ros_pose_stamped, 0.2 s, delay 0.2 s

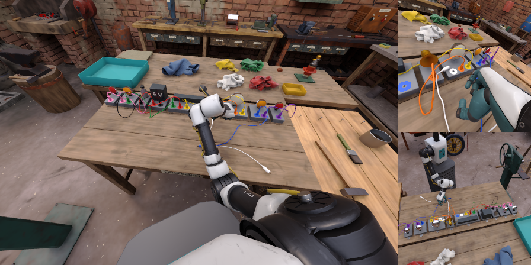R 520 -349 903, 31 -4 -95, 13 -99 8, 15, tips 17 25 106, 18 67 107, 6 43 73, -10 40 65, -21 39 58. Base. Camera 100 -34 1390, 57 -27 -78, -39 -92 3
pose: {position: {x: 0.5197, y: -0.3489, z: 0.9028}, orientation: {x: 0.984, y: 0.070, z: 0.158, w: 0.031}}
gripper: {position: 0.0154}
thumb: {thumb_x: 0.0168, thumb_y: 0.0245, thumb_z: 0.1060}
index: {index_x: 0.0176, index_y: 0.0666, index_z: 0.1068}
middle: {middle_x: 0.0058, middle_y: 0.0431, middle_z: 0.0734}
ring: {ring_x: -0.0101, ring_y: 0.0405, ring_z: 0.0649}
little: {little_x: -0.0214, little_y: 0.0391, little_z: 0.0584}
base: {forward: 0.0000, left: 0.0000, turn_left: 0.000}

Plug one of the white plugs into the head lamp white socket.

pose: {position: {x: 0.5373, y: -0.3281, z: 0.8608}, orientation: {x: 0.987, y: -0.042, z: 0.158, w: 0.005}}
gripper: {position: 0.0181}
thumb: {thumb_x: 0.0168, thumb_y: 0.0236, thumb_z: 0.1064}
index: {index_x: 0.0165, index_y: 0.0701, index_z: 0.1074}
middle: {middle_x: 0.0058, middle_y: 0.0441, middle_z: 0.0744}
ring: {ring_x: -0.0101, ring_y: 0.0405, ring_z: 0.0665}
little: {little_x: -0.0212, little_y: 0.0391, little_z: 0.0601}
